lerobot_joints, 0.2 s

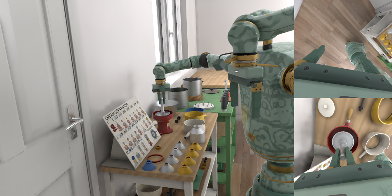R joints 112 82 -112 75 -116 97 -128, 430 -614 198, 0 0 -100, -100 -1 0, 17. L joints 9 138 5 111 164 -92 45, 391 380 424, 0 0 -100, 0 -100 0, 110. Torso joints 285. Base. Camera 769 1093 662, -14 -96 -24, -98 16 -8
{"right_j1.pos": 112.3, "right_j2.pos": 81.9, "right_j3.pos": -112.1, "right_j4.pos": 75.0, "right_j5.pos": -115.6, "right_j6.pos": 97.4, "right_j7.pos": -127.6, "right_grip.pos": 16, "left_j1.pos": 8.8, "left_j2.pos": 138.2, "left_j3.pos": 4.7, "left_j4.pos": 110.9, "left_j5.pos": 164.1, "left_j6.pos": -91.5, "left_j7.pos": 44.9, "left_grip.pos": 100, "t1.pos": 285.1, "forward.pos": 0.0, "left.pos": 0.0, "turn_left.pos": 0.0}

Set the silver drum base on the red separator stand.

{"right_j1.pos": 112.2, "right_j2.pos": 82.0, "right_j3.pos": -112.2, "right_j4.pos": 75.0, "right_j5.pos": -115.6, "right_j6.pos": 97.3, "right_j7.pos": -127.6, "right_grip.pos": 37, "left_j1.pos": 8.8, "left_j2.pos": 138.2, "left_j3.pos": 4.7, "left_j4.pos": 110.9, "left_j5.pos": 164.1, "left_j6.pos": -91.5, "left_j7.pos": 44.9, "left_grip.pos": 100, "t1.pos": 285.1, "forward.pos": 0.0, "left.pos": 0.1, "turn_left.pos": 0.0}
